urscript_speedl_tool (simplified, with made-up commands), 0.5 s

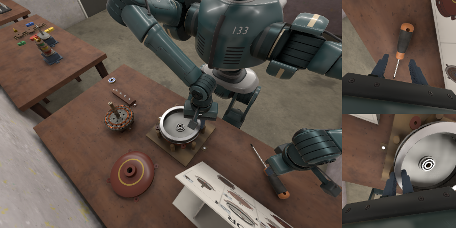R 66 541 317, 1 100 0, -99 1 17, 14. L 304 547 142, 11 99 5, -96 12 -25, 50. Base. Camera 623, -7 82 57, 100 8 0

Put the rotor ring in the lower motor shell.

right: speedl(in_tool([0.000, 0.001, 0.004, 0.04, 0.01, 0.01]), a=5)
right: rq_move(195)
left: speedl(in_tool([0.000, 0.000, 0.000, 0.00, 0.00, 0.00]), a=5)
left: rq_move(139)
set_base([0.000, 0.000, 0.000])
